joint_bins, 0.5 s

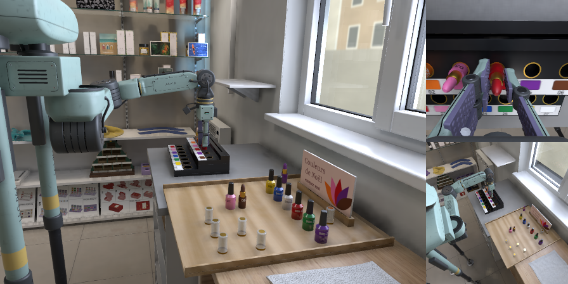R joints -91 97 81 93 -98 -98 -3, 611 375 90, 0 0 -100, 0 -100 0, 19. Torso joints 609. Base. Camera 390 -801 402, 21 95 -25, 98 -21 2

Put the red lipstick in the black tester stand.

128 126 129 129 130 129 128 30 128 128 128 128
